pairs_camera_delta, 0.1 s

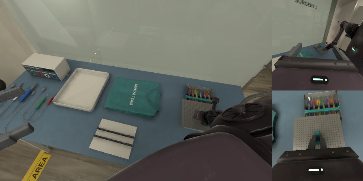R 365 134 758, 13 4 99, 98 18 -13, 13. L -241 38 275, 80 -43 43, 60 58 -55, 110. Base. Camera 1609, 0 -62 -78

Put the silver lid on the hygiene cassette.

R: position x=+5 y=-28 z=+21 rotation rx=+0.1 ry=+0.1 rz=-0.1 grip=-6 | L: position x=+0 y=+0 z=+0 rotation rx=+0.1 ry=+0.0 rz=+0.0 | base forward=+0 left=+0 turn_left=+0.0
